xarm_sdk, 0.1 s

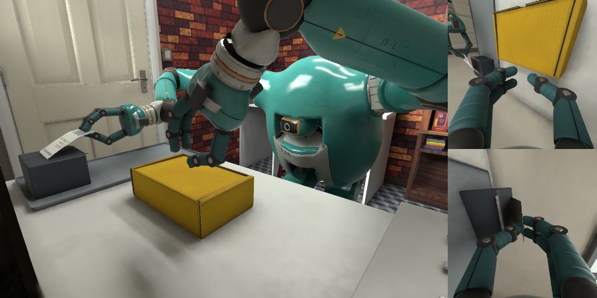R 683 -289 121, 100 -1 -9, 9 1 100, 0, tips 0 -6 145, 12 7 146, -12 7 146. L 658 78 138, 0 -64 -77, -1 77 -64, 16, tips 0 17 145, 12 -16 147, -12 -16 146. Base. Camera 882 371 252, -69 -66 -30, -69 72 -2
right.set_servo_cartesian([683.3, -288.7, 120.9, 95.4, 0.3, 89.5])
right.set_gripper_position(0)
right.move_thumb(0.0, -5.8, 144.6)
right.move_index(11.5, 6.7, 146.5)
right.move_middle(-11.5, 6.9, 145.9)
left.set_servo_cartesian([658.0, 77.6, 137.7, -140.5, -0.4, -179.8])
left.set_gripper_position(109)
left.move_thumb(0.0, 17.1, 145.1)
left.move_index(11.5, -16.4, 146.8)
left.move_middle(-11.5, -16.0, 146.5)
base.move(0.0, 0.0, 0.0)

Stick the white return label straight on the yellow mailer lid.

right.set_servo_cartesian([682.9, -288.3, 132.0, 93.2, 0.3, 89.4])
right.move_thumb(0.0, 4.5, 139.8)
right.move_index(11.5, -3.2, 142.2)
right.move_middle(-11.5, -0.9, 142.7)
left.set_servo_cartesian([657.9, 77.7, 138.1, -140.5, -0.4, -179.8])
left.set_gripper_position(111)
left.move_thumb(0.0, 17.3, 145.2)
left.move_index(11.5, -16.1, 146.5)
left.move_middle(-11.5, -16.5, 146.7)
base.move(0.3, 0.0, 0.0)
